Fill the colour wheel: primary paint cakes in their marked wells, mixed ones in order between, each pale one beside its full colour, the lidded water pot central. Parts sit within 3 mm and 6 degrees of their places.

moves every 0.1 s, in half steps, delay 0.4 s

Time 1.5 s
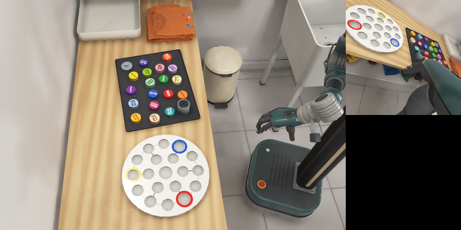C557 R587755397499600500405499530096t515488623i521606624m504606625r487607622l472604602e653731458

hold
B503502505
B511507517
B523514534
B534521550
B542527563
B547531571
B549533575
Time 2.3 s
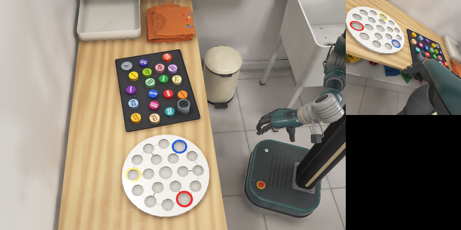C557 R586754393499600500403499526096t515488623i521606624m504606625r487607622l472604602e648731457

B548532573
B543529567
B536524557
B527518543
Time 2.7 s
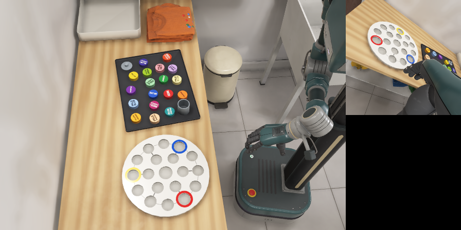C557 R573755374499600500400499507096t515488623i521606624m504606625r487607622l472604602e624731449

B516510526
hold
hold
hold
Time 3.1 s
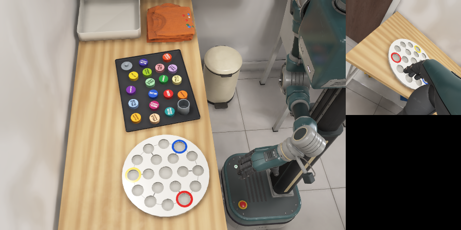C557 R567755355500600500400500491096t515488623i521606624m504606625r487607622l472604602e605731438

hold
hold
hold
hold
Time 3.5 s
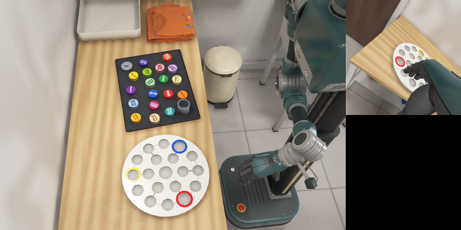C557 R568754354499600500401499489096t515488623i521606624m504606625r487607622l472604602e603731437

hold
hold
hold
Ri501500500r500495501
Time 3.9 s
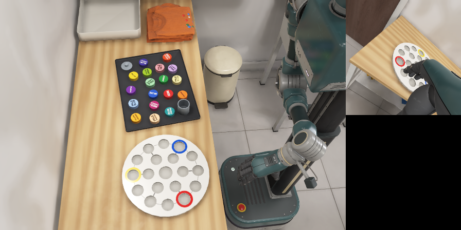C557 R567755354499600500401499489096t515488623i521606624m504606625r487607622l472604602e603731437

Rm501500500r500472499l501485506
Ri502500500m502500500r501440477l505454502
Rr502443452l507438477
Rr505469448l506455454
Rr502494470l504484459
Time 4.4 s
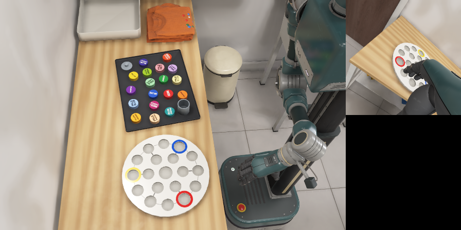C557 R567755354499600500401499489096t515488623i522605624m504606625r487596623l472601604e603731436

Rr500499493l500499479
Rr500500498l501500497
Rr500500497l501500498
R493502500498500503500
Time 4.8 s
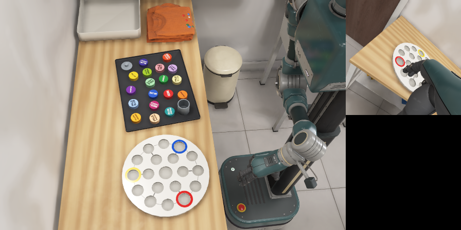C557 R567755354499600500401499489096t515488623i523606624m506606625r490540569l478538566e603731436

R481502501496502507500r500500499
R466504503490504513500
R450504506486506520500
R433502508481508526500
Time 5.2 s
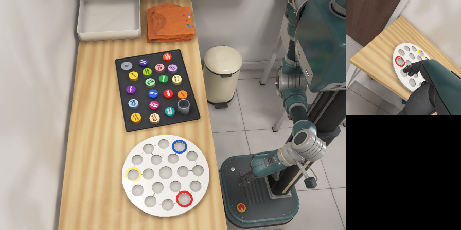C557 R567755353499600499401499489096t515488623i523606624m506606625r490540566l479539561e603731437

R419496509476508530500
R405490512472504537500
R397482515469502542500
R392472516465496545500
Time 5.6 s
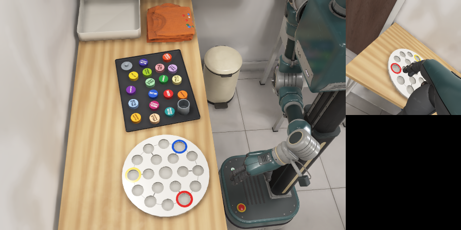C557 R557755354486599491401486493096t515488623i523606624m506606625r490540566l479539560e599733441

R391462518462490545500
R393452522462484545500
R398444525462476545500
R409438526466468543500
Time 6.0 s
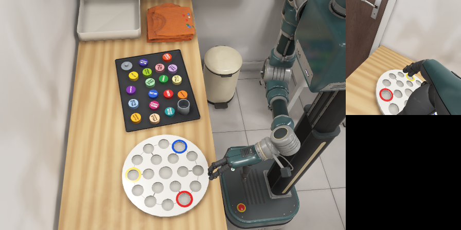C557 R536751356461588471409460500096t515488623i523606624m506606625r490540566l479539560e589734452

R421438529471460539500e427464594
R434440534479452532500e432454595
R447448541490448526500e435444597
R456460549501446519500e438434596
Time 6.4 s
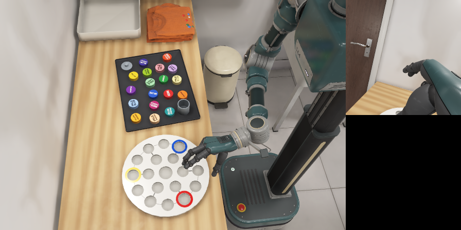C557 R514740360445562444425434501096t515488623i523606624m506606625r490540566l479539560e574730469

R461474560511448509500e443428594
R462486575522452501500
R462494591534458494500
R458502605542468487500
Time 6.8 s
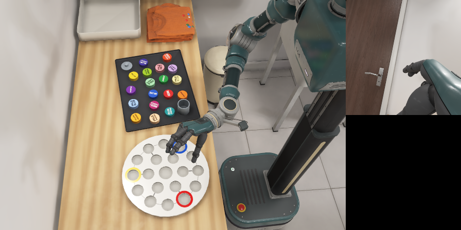C557 R502729367458548423441421484096t515488623i523606624m506606625r490540566l479539560e560720488

R456504620548480481500e482408580
R451502633551492479500e492410574
R449498646553506475500
R448490655553516475500
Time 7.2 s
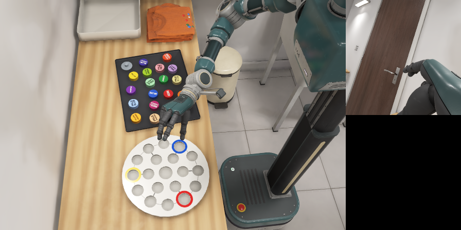C557 R494729386482565426447430452096t515488623i523606624m506606625r490540566l479539560e552703506

R452484659550526478500
R458474658546532480500
R463468652542536483500
R468462643538538485500
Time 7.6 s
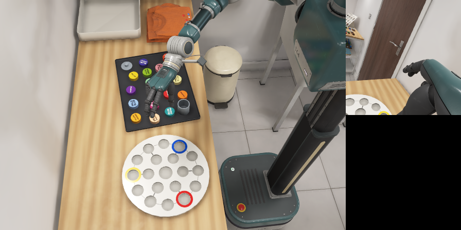C557 R484729417494588453437460433096t515488623i523606624m506606625r490540566l479539560e552685520

R476460629532538488500
R485460614526536492500
R491462596521532496500
R496468576515526497500
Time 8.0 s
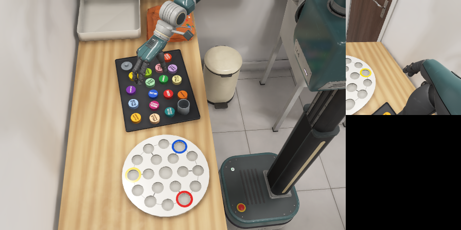C557 R476723449498598482419487443096t515488623i523606624m506606625r490540566l479539560e557672528

R498476552513520498500e511478509
R501486531508512498500e506482506
R502492513
hold
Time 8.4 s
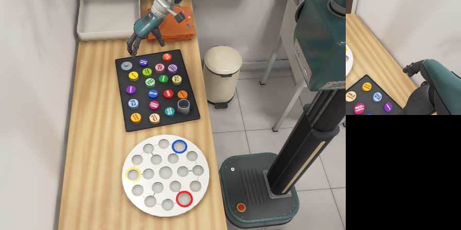C557 R473716471499600496407498462096t515488623i523606624m506606625r490540566l479539560e562665533

R502498497
hold
hold
hold
